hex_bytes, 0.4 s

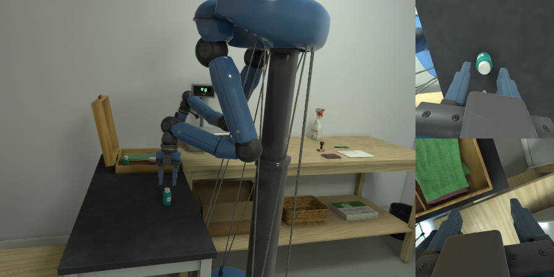R -162 401 1687, -26 97 -1, -4 0 100, 77. L -136 456 1052, -1 99 -17, -100 0 5, 43. Base. Camera 553, 1 25 97, 100 -5 0

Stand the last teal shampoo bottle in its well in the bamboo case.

8008008008008008002D07F5807826800800800795800800800
